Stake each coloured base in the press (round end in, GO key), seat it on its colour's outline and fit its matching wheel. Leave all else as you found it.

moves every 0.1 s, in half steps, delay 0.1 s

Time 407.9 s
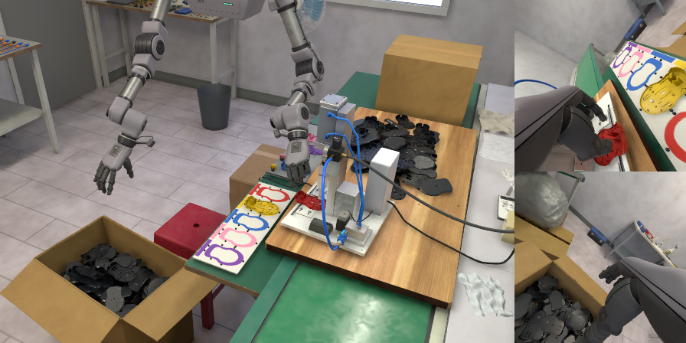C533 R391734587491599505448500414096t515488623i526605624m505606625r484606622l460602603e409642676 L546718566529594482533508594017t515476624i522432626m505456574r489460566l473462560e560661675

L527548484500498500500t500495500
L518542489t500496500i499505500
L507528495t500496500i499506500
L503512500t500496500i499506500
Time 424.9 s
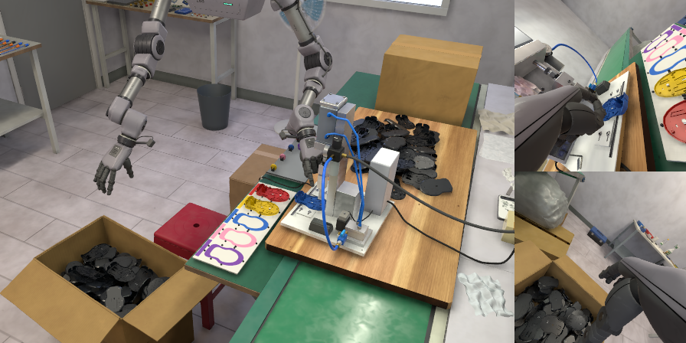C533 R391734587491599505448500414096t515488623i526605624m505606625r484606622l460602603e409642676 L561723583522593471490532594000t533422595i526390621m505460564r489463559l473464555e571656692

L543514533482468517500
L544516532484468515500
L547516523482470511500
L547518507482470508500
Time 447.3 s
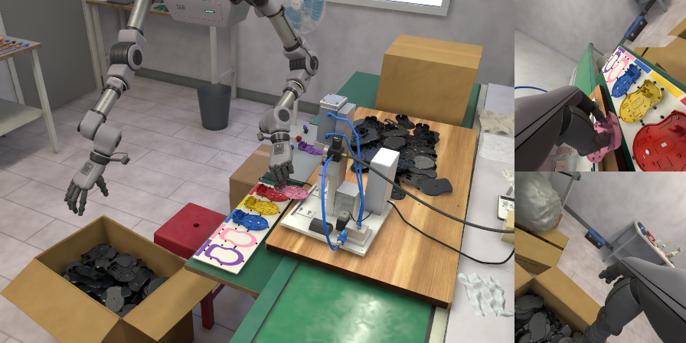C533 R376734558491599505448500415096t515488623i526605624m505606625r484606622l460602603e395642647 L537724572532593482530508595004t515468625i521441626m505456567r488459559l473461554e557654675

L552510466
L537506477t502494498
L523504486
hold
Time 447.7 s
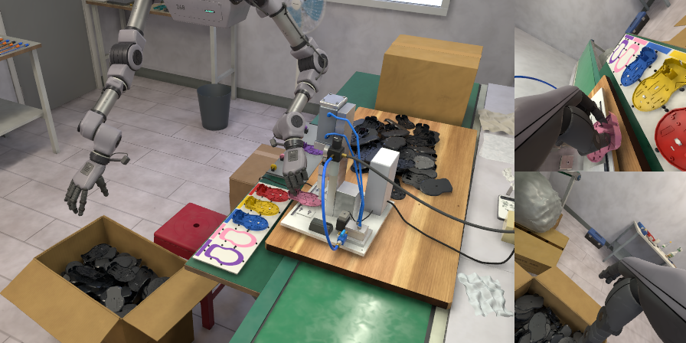C533 R376734558491599505448500415096t515488623i526605624m505606625r484606622l460602603e395642647 L545725567532593482530508595004t515468624i521441626m505456567r488459559l473461554e563651669

hold
hold
hold
L507502498499502499500
L514502494499504499500
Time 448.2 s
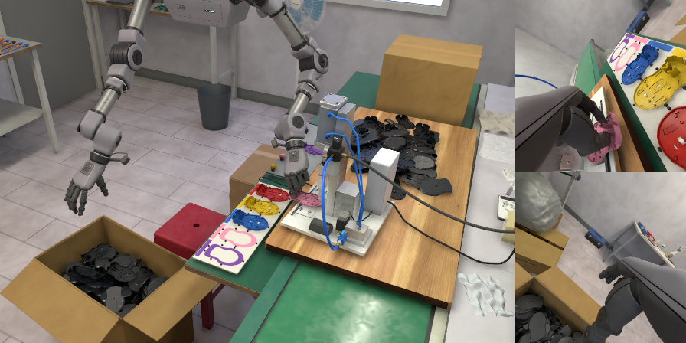C533 R376734559491599505448500415096t515488623i526605624m505606625r484606622l460602603e395642647 L545725566533593482530509595004t515468624i521441626m505456567r488459559l473461554e563651669

L519504490500506500500
L521504489500504500500
L515504492
L508504494
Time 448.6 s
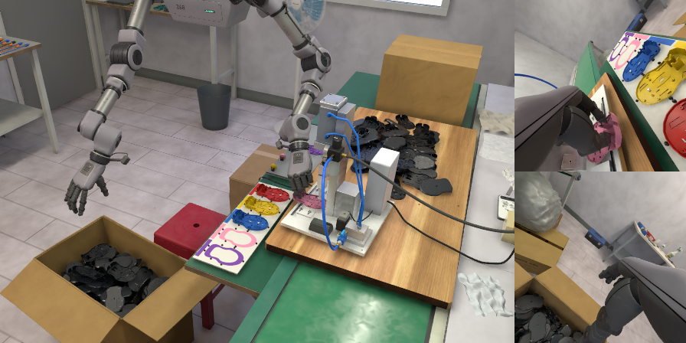C533 R376734558491599505448500415096t515488623i526605624m505606625r484606622l460602603e395642647 L549726564532592480532509594004t515468624i521441626m505456567r488459559l473461554e565649666

L504502496
hold
L500500500
hold
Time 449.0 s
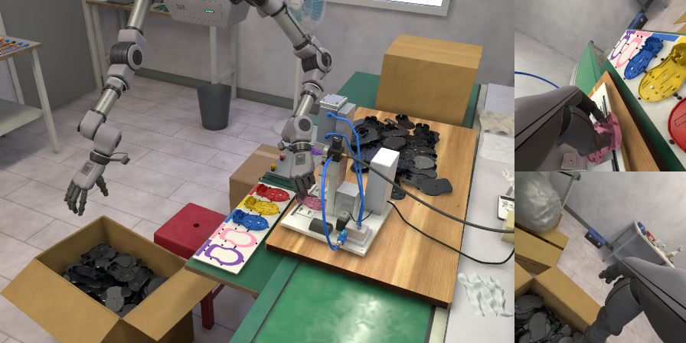C533 R376734559491599505448500415096t515488623i526605624m505606625r484606622l460602603e395642647 L550727564532592480532509594004t516468624i521441626m505456567r488459559l473461554e565649666

Lt500495499i500504499
Lt500498500i500501500
Lt500501500i500499500
hold
Lt500501500i500499500
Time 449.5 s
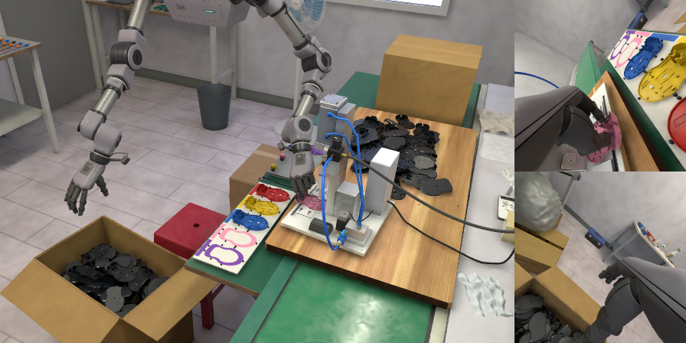C533 R376734559491599505448500415096t515488623i526605624m505606625r484606622l460602603e395642647 L550727564532592480532509594006t515469624i522440626m505456567r488459559l473461554e565649666

Lt500501500i500499500
Lt500503500i500497500
Lt500506500i500493500m500500502r500501502l500501502
Lt500504500m500500505r500501504l500501504
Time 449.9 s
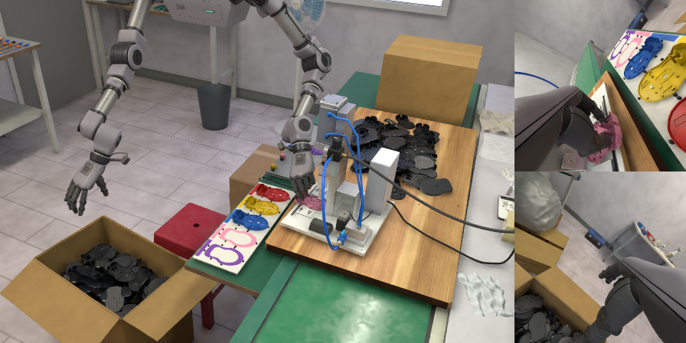C533 R376734559491599505448500415096t515488623i526605624m505606625r484606622l460602603e395642647 L550727564532592480532509594009t515471624i522438626m505456567r488459559l473461554e565649666

Lt500502500i500496500m500500506r500501505l500501504
Lm500500505r500500504l500500503
Lm500500503r500500503l500500502
hold
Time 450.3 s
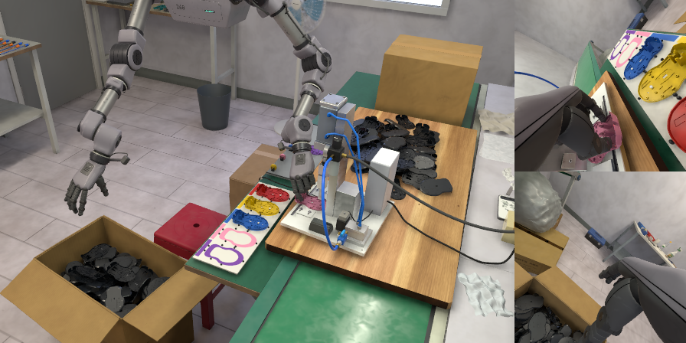C533 R376734559491599505448500415096t515488623i526605624m505606625r484606622l460602603e395642647 L550726564532592480532509594014t515474624i522433626m505456573r489460565l473462558e565649666

L500494500m500500501
L500486500
L496474504
L491464513501500501500
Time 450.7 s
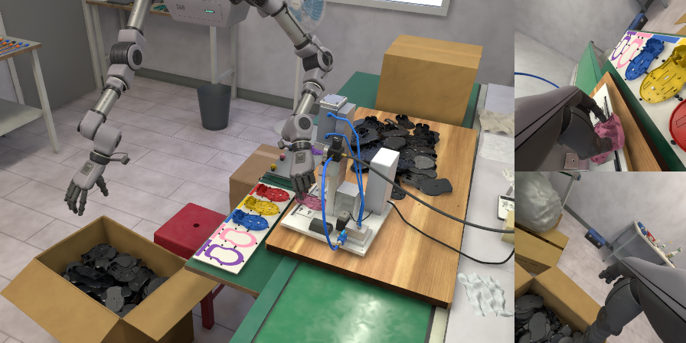C533 R376734558491599505448500415096t515488623i526605624m505606625r484606622l460602603e395642647 L550723564532592480532509594014t515474624i522433626m505456574r489460566l473462559e567648666

L480466525502500504500
L472476534503500505500
L476486530
L487494518
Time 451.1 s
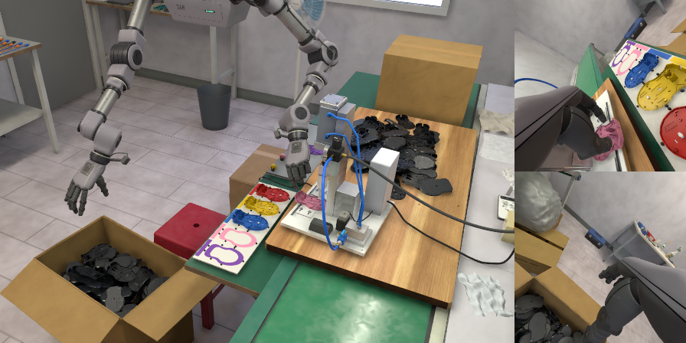C533 R376734559491599505448500415096t515488623i526605624m505606625r484606622l460602603e395642647 L545718570530594482532508594014t515474624i522433626m505456574r489460566l473462559e571644670

L493498507501500501500
hold
L500500500
hold
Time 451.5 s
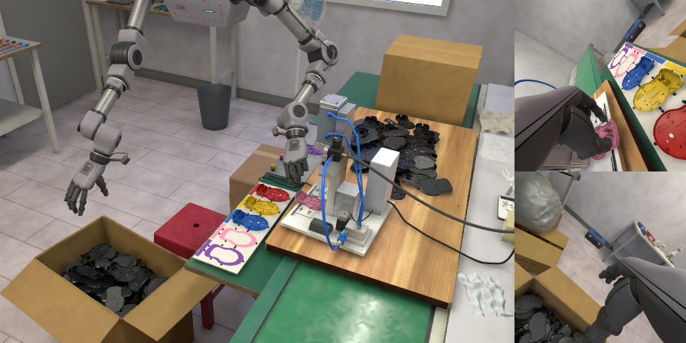C533 R376734559491599505448500415096t515488623i526605624m505606625r484606622l460602603e395642647 L544718571529594482532508594014t515474624i522433626m505456574r489460566l473462559e571643670

hold
Lt515494500i501488501m500500505r500500502
Lt539476492i504464497m500489532r500501516l500501507
Lt550457477i506441485m500446551r499475547l499491530
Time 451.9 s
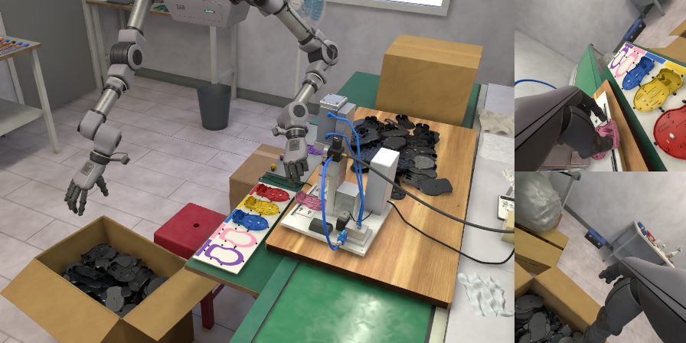C533 R376734559491599505448500415096t515488623i526605624m505606625r484606622l460602603e395642647 L544718571529594482532508594015t531468624i523420627m505457583r489461570l473463560e571643670

Lt537443462i506442476m500402530r494424548l491454544
Lt503441456i505459475m500401496r492402520l485424526
Lt488460470r492417485l485428501
Lt491484488i501495496m500487491r497469485l491459485
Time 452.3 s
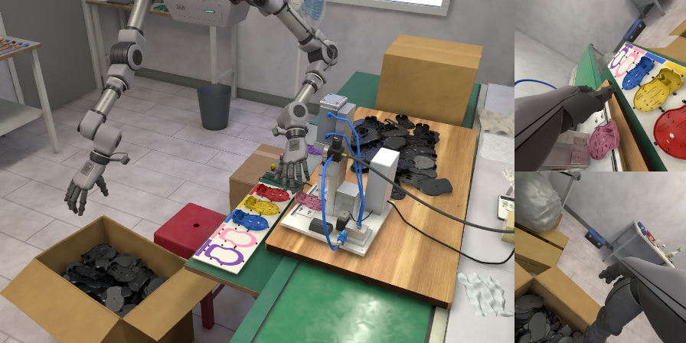C533 R376734558491599505448500415096t515488623i526605624m505606625r484606622l460602603e395642647 L544718571529594482532508594030t563402578i530360601m505352608r481369610l460395600e571643670

Lt495499501i499504504m500507506r499493494
Lt495508510i499512511m500555522r503526515l501503502
Lt488514515i498519515m500597495r507577509l509542514
Lt479519515i497523515m500596455r508598470l516576493
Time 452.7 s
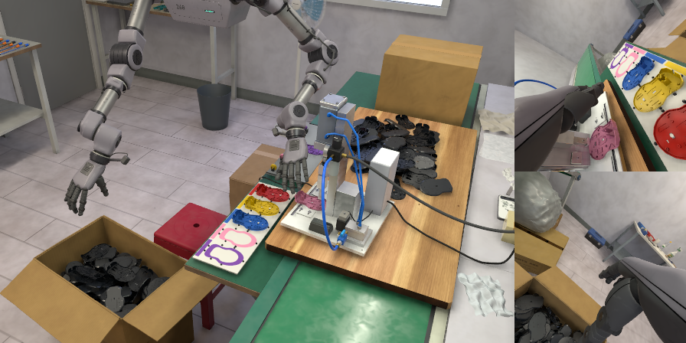C533 R376734558491599505448500415096t515488623i526605624m505606625r484606622l460602603e395642647 L544718571529594482532508594003t554405585i529370610m505404627r484390619l459393598e571643670

Lt479516509i498518511m500556439r505574444l514572461
Lt485508503i499511505m500514457r501528446l508541454
Lt495505502i499505502
Lt498503501m500500495r500499492l500500492
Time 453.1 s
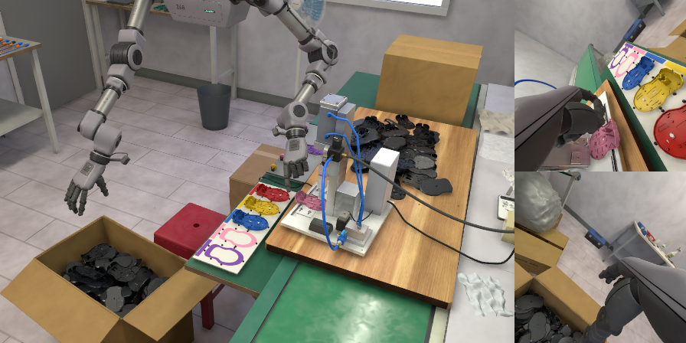C533 R376734559491599505448500415096t515488623i526605624m505606625r484606622l460602603e395642647 L544718571529594482532508594000t534420594i527389621m505460566r489463562l474465560e571643670

Lt499502501r500499497l500499495
L504502504497496503500
L512504508495492503500l500499497
L526508518489482506500
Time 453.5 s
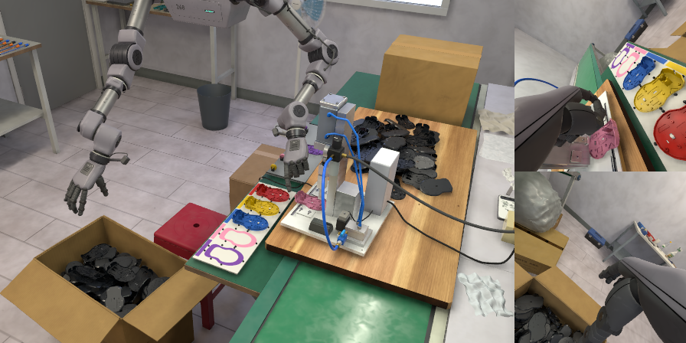C533 R376734558491599505448500415096t515488623i526605624m505606625r484606622l460602603e395642647 L545718572529594481529510595000t533422595i526390621m505460564r489462559l473464555e571643671

L538510526485474511500
L543514533484472515500
L544514532484472515500
L544514532482470514500
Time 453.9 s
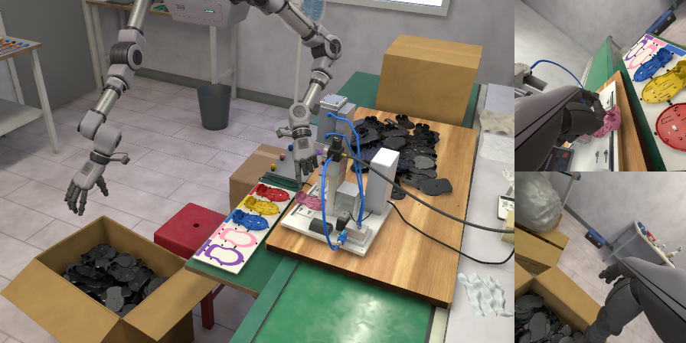C533 R376734559491599505448500415096t515488623i526605624m505606625r484606622l460602603e395642647 L554721578524594476509523597000t533422595i526390621m505460564r489462559l473464555e575638675

L544514532482468514500
L544514534481468515500
L546514533481468515500
L546514533482468514500
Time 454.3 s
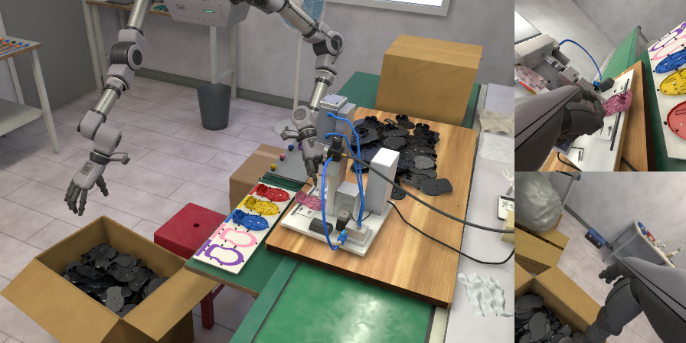C533 R376734559491599505448500415096t515488623i526605624m505606625r484606622l460602603e395642647 L563723585521592468483536592000t533422595i526390621m505460564r489462559l473464555e576636679

L544514529482470514500
L545516522484470512500
L547518507484470509500
L551522476485472502500
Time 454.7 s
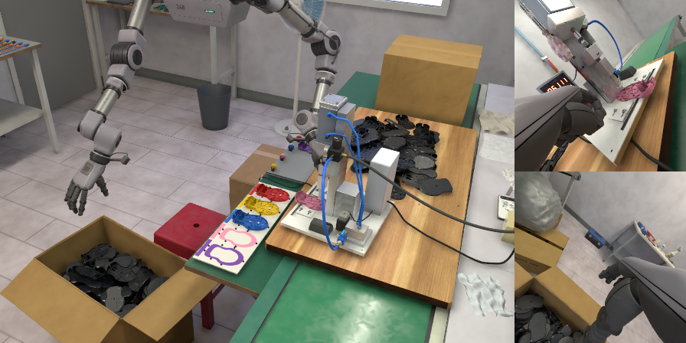C533 R376734559491599505448500415096t515488623i526605624m505606625r484606622l460602603e395642647 L573727589521590461460544581000t533422595i526390621m505460564r489462559l473464555e573638681

L554528449486474495500
L555528433487476494500
L552526434490478493500
L547518448493486493500
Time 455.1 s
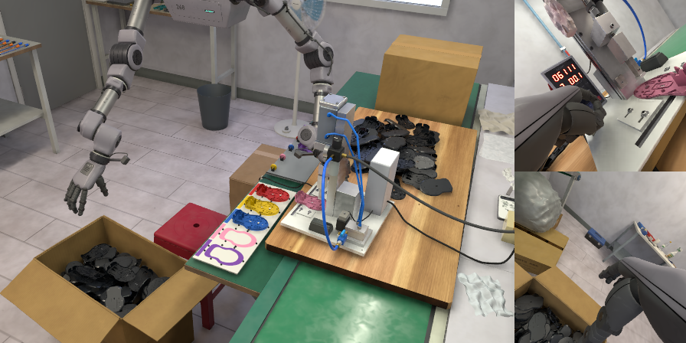C533 R376734558491599505448500415096t515488623i526605624m505606625r484606622l460602603e395642647 L585732576531585457449553568000t533422595i526390621m505460564r489462559l473464555e565649670

L539508465496492496500
L532502480
L521500486
L510500492
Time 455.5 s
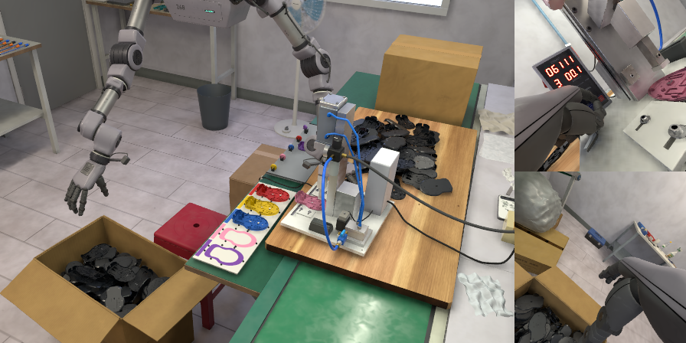C533 R376734559491599505448500415096t515488623i526605624m505606625r484606622l460602603e395642647 L592733571534583457448555565000t533422595i526391622m505460564r489462559l473464555e564650664

L503500500
L488498508503500500500
L467496522506502503500
L443484540510508507500
